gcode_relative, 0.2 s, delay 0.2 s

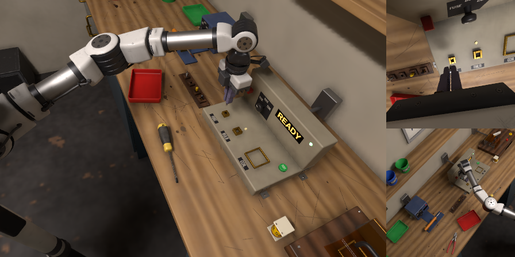R 668 -504 118, -1 -2 -100, -71 -71 2, 5. Camera 94 -543 677, 59 15 -80, 34 -94 8

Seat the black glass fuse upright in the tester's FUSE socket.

G91 G1 X-0.5 Y-0.6 Z0.0 A0.0 B0.0 C0.0 S0.4
